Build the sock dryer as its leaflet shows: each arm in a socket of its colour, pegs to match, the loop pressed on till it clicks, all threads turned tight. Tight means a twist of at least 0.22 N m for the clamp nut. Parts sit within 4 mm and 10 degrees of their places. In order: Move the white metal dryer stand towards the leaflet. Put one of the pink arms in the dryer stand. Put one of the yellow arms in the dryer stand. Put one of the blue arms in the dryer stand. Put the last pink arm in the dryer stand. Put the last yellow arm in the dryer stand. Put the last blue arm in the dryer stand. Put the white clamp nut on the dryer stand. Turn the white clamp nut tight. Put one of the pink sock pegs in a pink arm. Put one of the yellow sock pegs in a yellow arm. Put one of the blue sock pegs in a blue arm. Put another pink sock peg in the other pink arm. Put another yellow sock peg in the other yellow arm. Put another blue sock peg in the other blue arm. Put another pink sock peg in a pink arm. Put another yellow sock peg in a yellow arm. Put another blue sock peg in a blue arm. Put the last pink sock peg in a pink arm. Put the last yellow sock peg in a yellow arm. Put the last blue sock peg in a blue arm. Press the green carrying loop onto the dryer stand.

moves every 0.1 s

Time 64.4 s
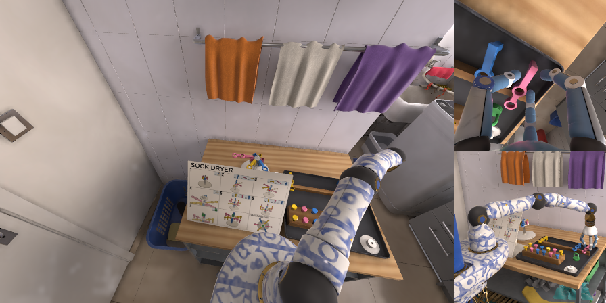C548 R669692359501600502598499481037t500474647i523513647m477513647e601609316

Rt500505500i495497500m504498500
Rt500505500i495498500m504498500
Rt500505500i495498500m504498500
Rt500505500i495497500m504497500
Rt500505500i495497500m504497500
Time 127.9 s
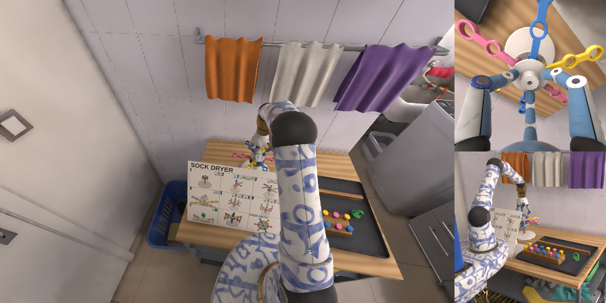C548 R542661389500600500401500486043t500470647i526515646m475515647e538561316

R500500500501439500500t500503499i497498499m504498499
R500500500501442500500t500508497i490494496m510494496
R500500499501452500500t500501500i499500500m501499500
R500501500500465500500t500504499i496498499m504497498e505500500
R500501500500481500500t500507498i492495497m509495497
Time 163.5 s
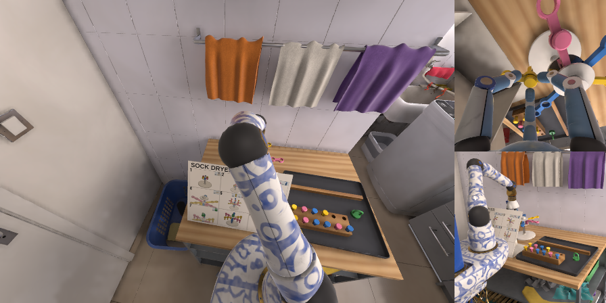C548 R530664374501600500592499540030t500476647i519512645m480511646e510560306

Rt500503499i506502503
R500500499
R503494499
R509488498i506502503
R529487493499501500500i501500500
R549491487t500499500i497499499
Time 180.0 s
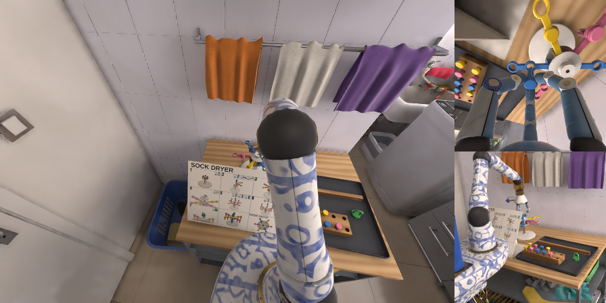C548 R549652371505600502515497599018t500484647i515509646m484509645e527549301

hold
hold
R501504500t500510495m513494494
R501502500
R501501500
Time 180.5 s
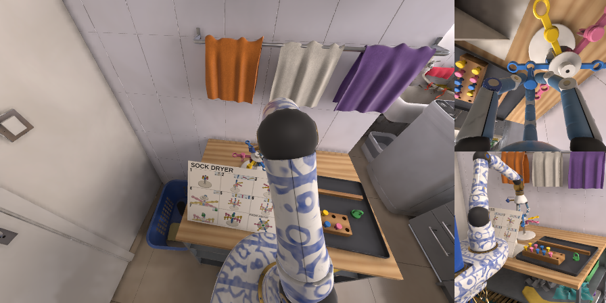C548 R549652371505600502515497599018t500484646i515509646m484509645e527549301

R500499500
R500498500
R500498500
hold
hold
hold
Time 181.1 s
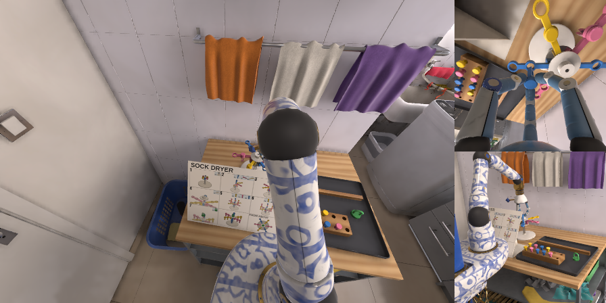C548 R549651371505600502516497599018t500484646i515509646m484509646e527549300

R501500500500500503500
R501500500500500505500
R500501500
R500502500
R499504500
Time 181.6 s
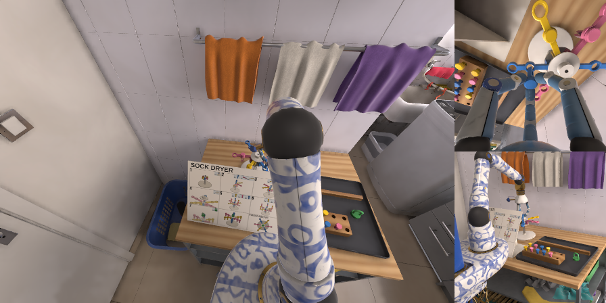C548 R549652371501600502516498599018t500484646i515509646m484509646e529549301

R500505500
hold
hold
hold
R500507499
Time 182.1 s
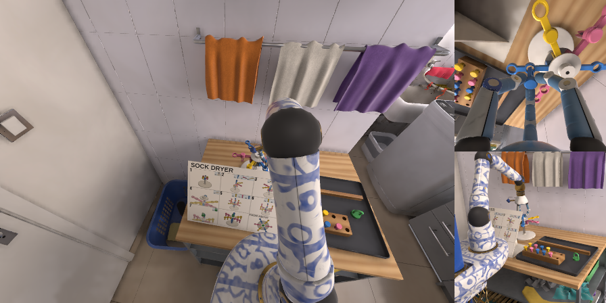C548 R549653371501600502516498599018t500484646i515509646m484509646e529549302

R500514499
R500520500499500499500
R500523500
R499520500
R499513499t500507497i490494495m511495495
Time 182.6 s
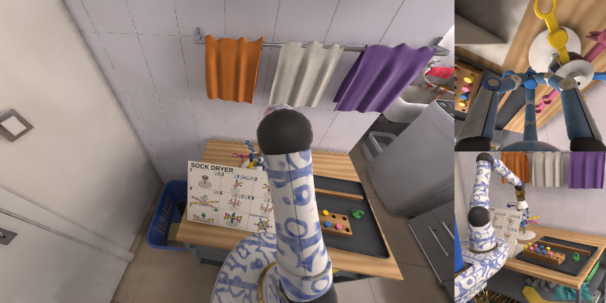C549 R549663370502600501516499599018t500484646i515509646m484509646e528553306

Rt500502499i497498499m504498499
R500504500t500499500i501500500m499500500
R500504500t500498500
Rt500497500i502501500m499500499
Rt500496501i503501500m499501499
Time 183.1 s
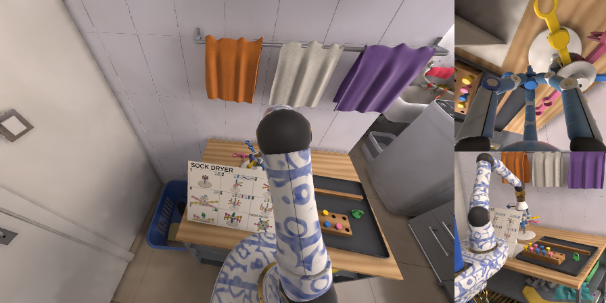C548 R549664371502600501516499599021t500484645i515510645m482511646e528553307

Rt500491502i506503501m496502500
Rt500490502i507503502m495503500
Rt500488502i508503502m497502500
Rt500493502i508503503m500500501
Rt500500501i509503503
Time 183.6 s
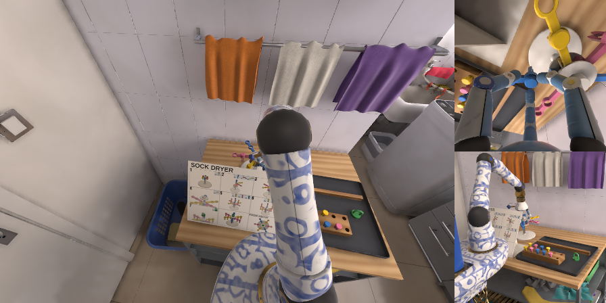C548 R549664371502600501516499599034t500473647i517511644m477513646e528553307

Rt500503500i510504504
Ri511504504
hold
Ri512504505
Rt500504500i507502504m503498500
R499503502498500500500t500506500i498498503m505497500
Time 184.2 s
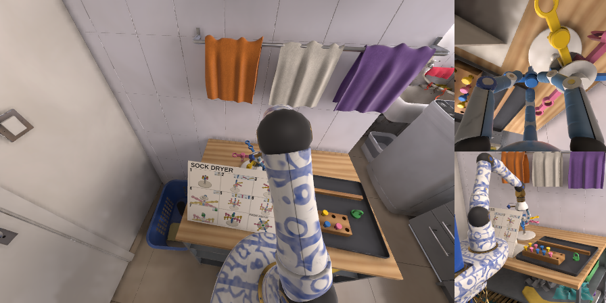C548 R549664371502600501516498599029t500477647i518511645m480512647e528553307

R500504503498500501500t500506500i495496502
R500504502498500501500t500506500i499499502m505497500
Rm505497500
Rt500505498i498499499m506497497
Rt500508496i492496497m511494494
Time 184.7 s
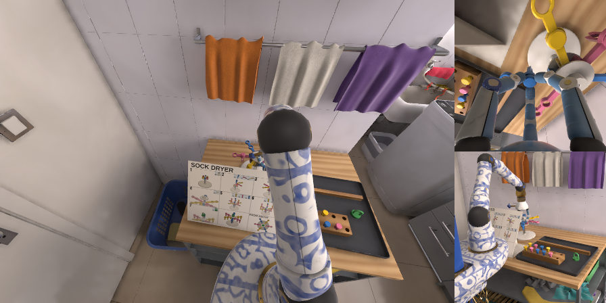C548 R549664372500600500516500599020t500482647i515508645m484510647e529554308

R501503499499505500500t500511494i488494494m514492491
R501501499499511500500
R501501500499520499500i489495495
R501501500499528499500m512492493
R500501500499533500500
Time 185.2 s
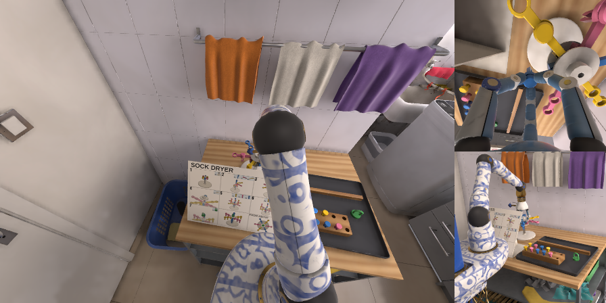C548 R549664371500600499547501588018t500483646i515507644m485510646e527555308

R501501500500534500500e488506502
R501501500500533500500
R500501499499530500500
R500502500499523500500
R500502500500515500500t500507497i491497497m509494496
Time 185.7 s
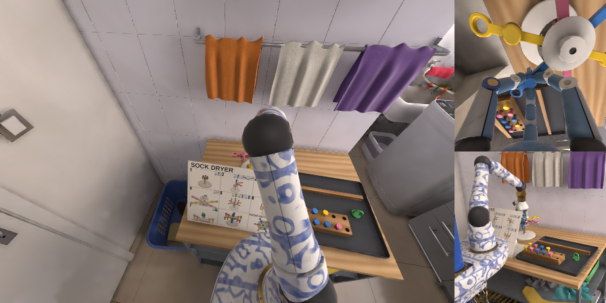C548 R549664371500600499584501555018t500483646i515507644m485510646e522557309

Rt500503499i497499499m503498499
R501502500t500499500i500501500m500501500
Ri501501501m499501500
Rt500499499i502502500m499501499
Rt500498500i503502501m498501500
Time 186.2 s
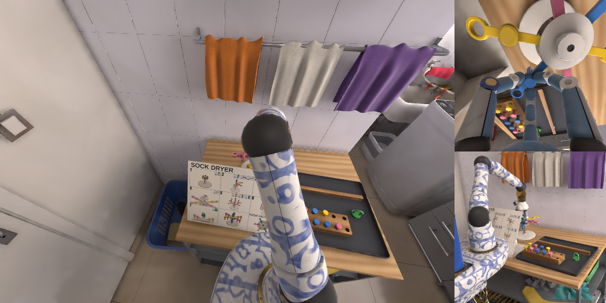C548 R549664371500600499585501552022t500480647i516507644m483511646e522557309

Rt500497500i505504501m497502500
Rt500497500i506504502
Ri506505502
Ri506505503
R500501500i506505503
Ri506505503
Ri507505503
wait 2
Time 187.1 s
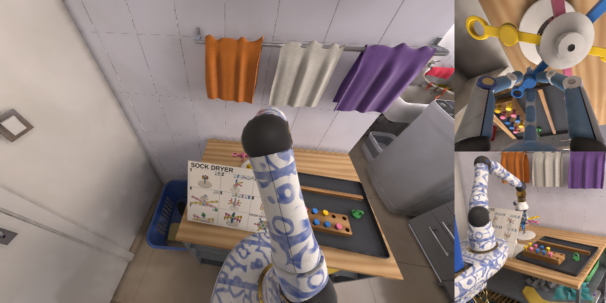C548 R549664371500600499585501552029t500477647i519509644m480513647e522557309

R503494499499501500500i507504504
R509487498
R529488491500502500500t500499500i502501501
R549495483500503500500i497499499m499500500
R560501476500503500500t500499500i496499499e524494502
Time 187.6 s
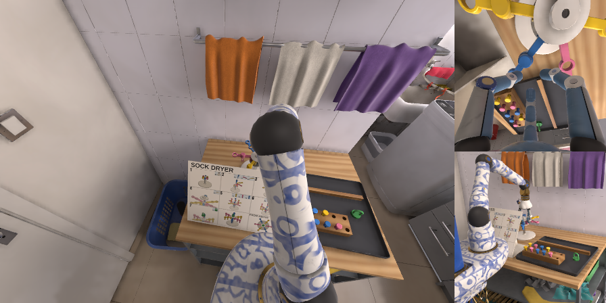C548 R561660368500600499587501550034t500476647i524513647m480513647e527554308

R561504471500503500500
R558506466500504499500
R557508462500504499500
R554509459500504499500
R551510457500504500500
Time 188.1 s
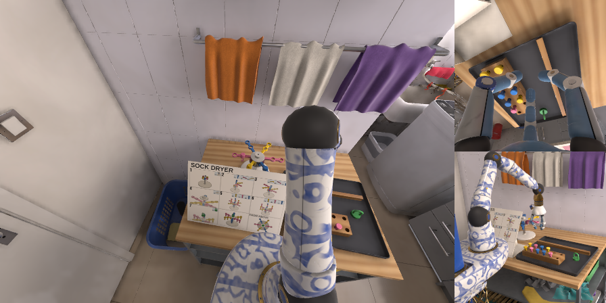C548 R591664349500600499590501544033t500476647i521512646m479513647e542552307

R548511453500504500500
R546512450500503499500e528500497
R541513447500503499500
R537514446499504499500
R530514450499504499500
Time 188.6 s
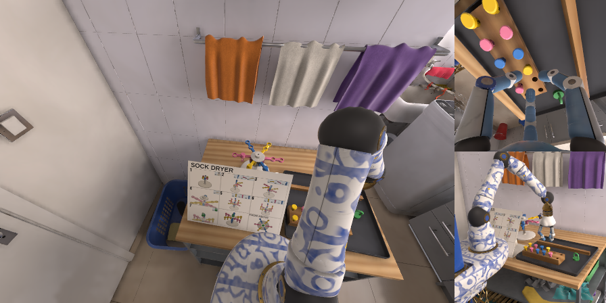C548 R615670323499600500593501538033t500476647i521512646m479513647e559551305

R523514457
R514513470500501499500
R507512483500501500500
R502508493
R500505499
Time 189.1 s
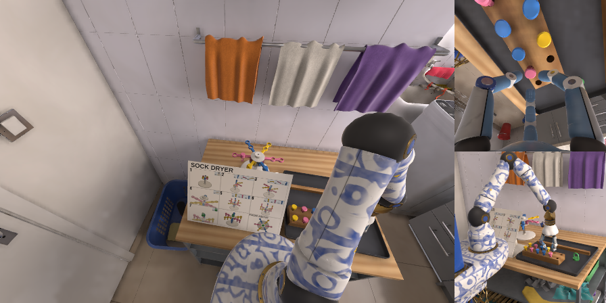C548 R622677309499600500594501535033t500476647i521512646m479513647e568553303

hold
R500500500
hold
hold
R500503500
R501508500500500499500
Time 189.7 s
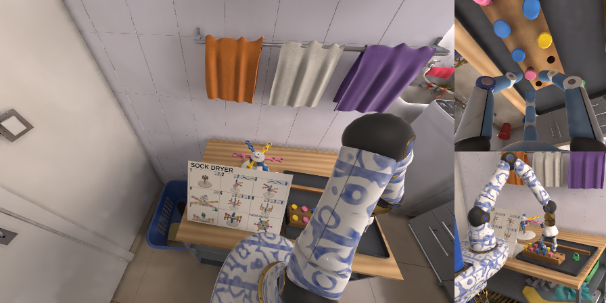C548 R622678309500600499594500535033t500476647i521512646m479513647e569553304

R501512500
R500515500t500503500i498499500m502498500
R500512500t500505500i494496500m504497500
R500508500t500505500i496498500
Rt500505500i496498500m504497500
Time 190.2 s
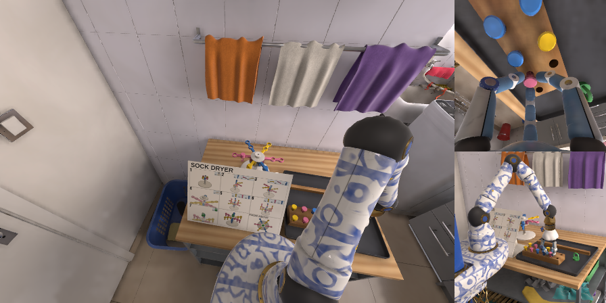C548 R622684309500600499594500535023t500481647i517510646m483510647e572556306

Rt500505500i496498500m504497500
Rt500501500i499500500m501499500
Rt500504498i494497497m506497497
R500496500t500508496i489494494m511494494
R500491500t500510495i487492493m514492492
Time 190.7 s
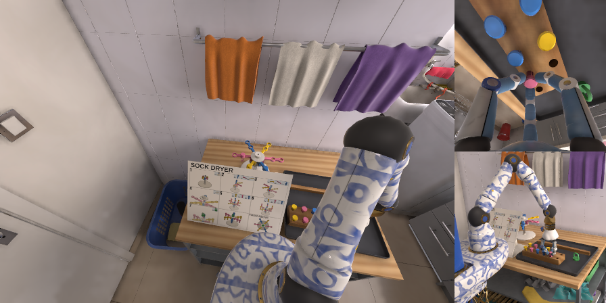C548 R622683309500600499594500535019t500483646i515509646m484509646e572556305

R500483500
R500476500
R500471500
R500470499
R500477500
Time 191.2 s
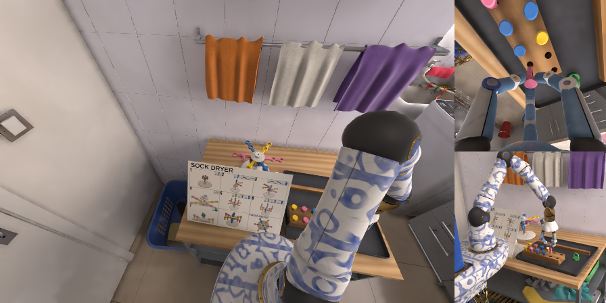C548 R622670309501600500594499535019t500483646i515508646m485509646e565549300

R500486500
R500494500
R500498500
hold
hold
R495498507e493500503
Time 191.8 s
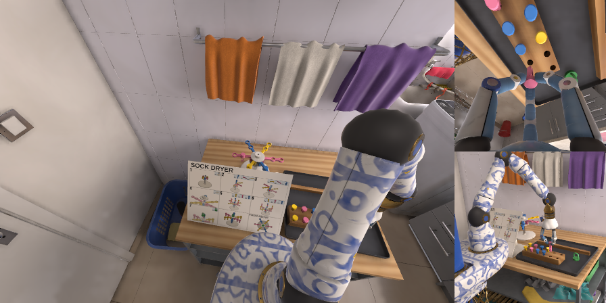C548 R622667309501600499594500535019t500483646i515508646m485509646e564548299

R488495516e486499504
R477490529500499500500e477497503
R468487540
R462485548
R460485551500500500500
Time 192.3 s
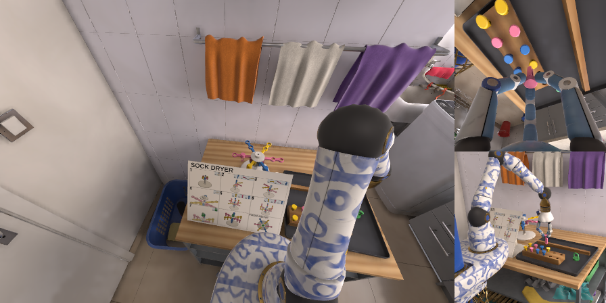C548 R609662325501600499593499536019t500483646i515508646m485509646e551546300

R460485551500499500500
R461485551500499500500
R460485551
R460485551500500500500m512493494e474509511
R460485552
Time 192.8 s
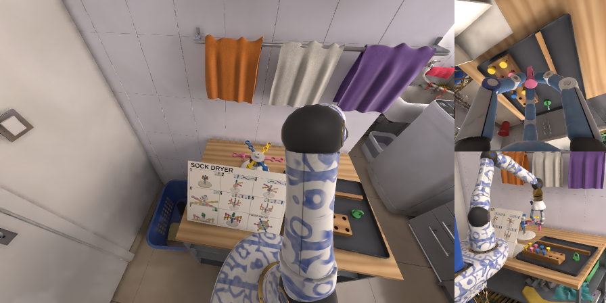C548 R588654352502600499593498537019t500483646i515508646m485509646e537549304

R460486552500499500500
R460488552
R461489551501499499500
R465492546
R471495538
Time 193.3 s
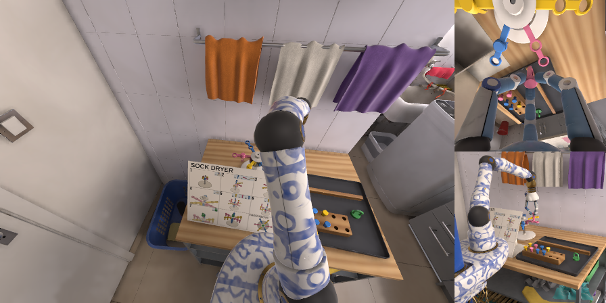C548 R567648379504600498592497538019t500483646i515508646m485509646e528558312

R482501525
R490506513
R496506505
R500503502
R501501500
